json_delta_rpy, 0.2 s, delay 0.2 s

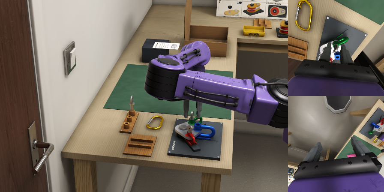R 345 -99 352, 0 0 -100, 0 100 0, 94. L 466 236 74, 0 0 -100, -46 -89 0, 31. Camera -700 1032 839, 79 -42 -45, -47 -88 0

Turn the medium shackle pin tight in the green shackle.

{"left": {"position": {"x": 0.6, "y": 0.4, "z": -0.1}, "rotation": {"roll": -0.2, "pitch": 0.0, "yaw": 22.8}}}
